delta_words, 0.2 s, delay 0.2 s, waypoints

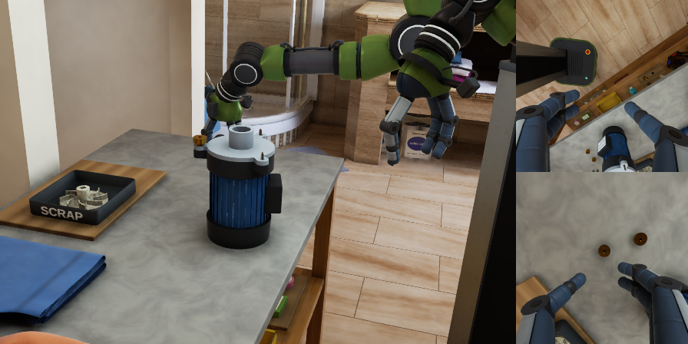R -61 494 1290, 1 100 0, 78 -1 -63, 45, tips 0 -31 146, 12 31 147, -12 30 147. L 247 304 840, 0 100 0, -85 0 -53, 63, tips 0 41 145, 12 -39 146, -12 -40 146. Base. Camera 588, 1 38 92, 100 -4 0

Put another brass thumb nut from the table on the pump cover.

R right 18 down 44 away 14 ccw 5 open 1t500499500i500500500m500500500 L right 1 open 1t500500500i500500500m500500500 B500500500
